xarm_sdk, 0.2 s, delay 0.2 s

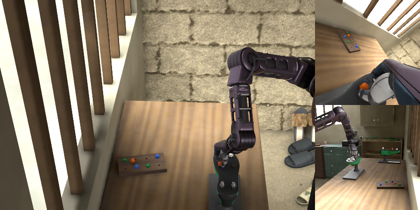R 478 -149 167, 0 0 -100, -8 -100 0, 5, tips 14 27 104, 13 51 105, 6 38 53, -8 36 47, -18 35 43. Base. Camera 1427 904 1451, -44 -68 -59, -83 56 -3
arm.set_servo_cartesian([478.2, -149.2, 166.8, 179.8, -0.3, -4.8])
arm.set_gripper_position(56)
arm.move_thumb(13.7, 26.5, 104.0)
arm.move_index(13.4, 51.3, 105.3)
arm.move_middle(5.7, 37.6, 52.5)
arm.move_ring(-8.1, 35.7, 47.0)
arm.move_little(-18.4, 35.3, 43.0)
base.move(0.0, 0.0, 0.0)

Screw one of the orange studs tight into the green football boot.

arm.set_servo_cartesian([478.6, -150.0, 167.2, 179.9, -0.2, 26.1])
arm.set_gripper_position(129)
arm.move_thumb(13.7, 21.5, 104.0)
arm.move_index(13.4, 55.3, 105.3)
arm.move_middle(5.7, 37.6, 53.5)
arm.move_ring(-8.1, 35.7, 48.0)
arm.move_little(-18.2, 35.4, 43.1)
base.move(0.1, 0.1, 0.0)
